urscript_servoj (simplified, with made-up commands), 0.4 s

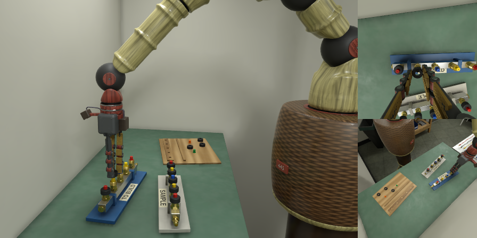R joints 8 46 28 64 0 42 -164, 725 -100 959, 0 0 -100, -41 -91 0, 27. Torso joints 410. Base. Camera 771 769 1333, -27 -93 -24, -96 27 3
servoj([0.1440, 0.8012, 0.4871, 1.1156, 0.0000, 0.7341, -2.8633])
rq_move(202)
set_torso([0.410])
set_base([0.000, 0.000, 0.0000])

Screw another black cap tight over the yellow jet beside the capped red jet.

servoj([0.1465, 0.8029, 0.4871, 1.1145, -0.0001, 0.7335, -2.8651])
rq_move(213)
set_base([0.000, 0.000, -0.0001])
